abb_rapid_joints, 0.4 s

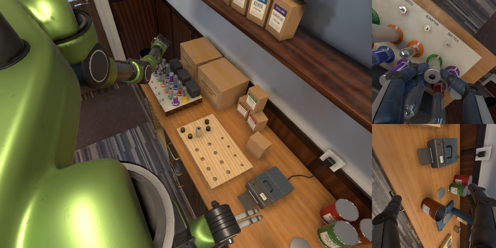R joints 6 -29 141 0 -109 0, 361 -248 207, 68 -7 -73, 73 -8 68, 126, tips 0 -75 146, 12 74 147, -12 74 147. L joints 51 42 42 -36 -73 -103, 440 753 123, 3 -4 -100, -50 86 -6, 20, tips 0 19 144, 12 -18 146, -12 -19 146. Torso joints 782. Base. Camera 143 -291 996, 25 53 -81, 90 -44 -2
T_ROB_R: MoveAbsJ [5.6,-29.3,140.9,0.1,-108.7,0.3], vmax, fine, tool0;
T_ROB_R: g_MoveTo 126.1;
T_ROB_R: Set_thumb [0.0,-74.9,145.6];
T_ROB_R: Set_index [11.5,73.7,146.7];
T_ROB_R: Set_middle [-11.5,73.7,146.7];
T_ROB_L: MoveAbsJ [51.2,42.3,42.0,-35.7,-72.7,-103.3], vmax, fine, tool0;
T_ROB_L: g_MoveTo 20.2;
T_ROB_L: Set_thumb [0.0,18.5,144.3];
T_ROB_L: Set_index [11.5,-18.2,145.5];
T_ROB_L: Set_middle [-11.5,-19.4,145.6];
Set_torso [781.6];
Set_base [0.0,0.0,0.0];

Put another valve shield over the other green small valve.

T_ROB_R: MoveAbsJ [5.0,-29.0,140.9,-0.1,-109.0,0.9], vmax, fine, tool0;
T_ROB_R: Set_index [11.5,73.6,146.8];
T_ROB_R: Set_middle [-11.5,73.6,146.8];
T_ROB_L: MoveAbsJ [51.2,43.5,37.6,-36.4,-70.4,-101.5], vmax, fine, tool0;
T_ROB_L: g_MoveTo 5.5;
T_ROB_L: Set_thumb [0.0,-10.1,130.2];
T_ROB_L: Set_index [11.5,6.1,135.2];
T_ROB_L: Set_middle [-11.5,4.9,135.2];
